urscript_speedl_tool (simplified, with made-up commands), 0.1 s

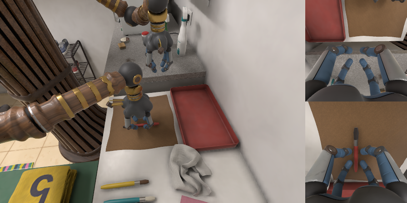R -87 564 385, 0 100 0, 64 0 76, 43, tips 0 -31 179, 31 0 179, 0 31 179, -31 0 179. L 10 409 615, 0 100 0, -65 0 -76, 39, tips 0 30 179, 29 0 179, 0 -29 178, -30 0 179. Base. Camera 1419, -4 74 68, 100 5 0

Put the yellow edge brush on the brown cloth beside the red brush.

right: speedl(in_tool([-0.005, -0.002, -0.056, 0.00, 0.00, 0.00]), a=5)
right: rq_move(198)
right: set_thumb([0.000, 0.000, 0.000])
right: set_index([0.000, 0.000, 0.000])
right: set_middle([0.000, 0.000, 0.000])
right: set_ring([0.000, 0.000, 0.000])
left: speedl(in_tool([0.000, 0.000, 0.000, 0.00, 0.00, 0.00]), a=5)
left: rq_move(204)
left: set_thumb([0.000, 0.000, 0.000])
left: set_index([0.000, 0.000, 0.000])
left: set_middle([0.000, 0.000, 0.000])
left: set_ring([0.000, 0.000, 0.000])
set_base([0.000, 0.000, 0.00])
